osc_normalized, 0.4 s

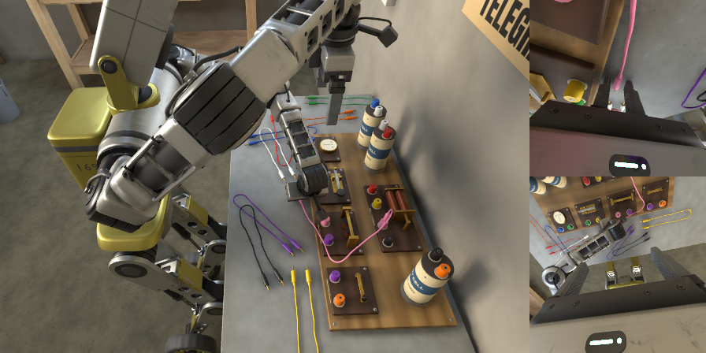R 425 -42 449, 0 0 -100, 0 -100 0, 110. L 414 50 19, -6 42 -91, -99 -13 0, 24. Base. Camera 291 -582 845, 1 66 -75, 100 -4 -2

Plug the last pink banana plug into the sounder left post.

[0.000, 0.000, 0.000, 0.000, 0.000, 0.000, -1.00, 0.001, 0.007, -0.023, 0.000, 0.000, 0.000, 1.00, 0.000, 0.000, 0.000]
